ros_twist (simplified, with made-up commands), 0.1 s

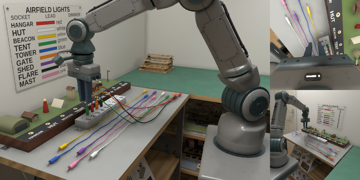R 558 139 130, 0 -1 -100, 94 -35 0, 21. Base. Camera 138 847 426, 31 -90 -31, -94 -33 0

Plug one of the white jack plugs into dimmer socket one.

twist: {linear: {x: -0.103, y: 0.085, z: -0.032}, angular: {x: 0.92, y: -0.33, z: 0.25}}
gripper: {position: 0.021}
cmd_vel: {linear: {x: 0.000, y: 0.000}, angular: {z: 0.00}}
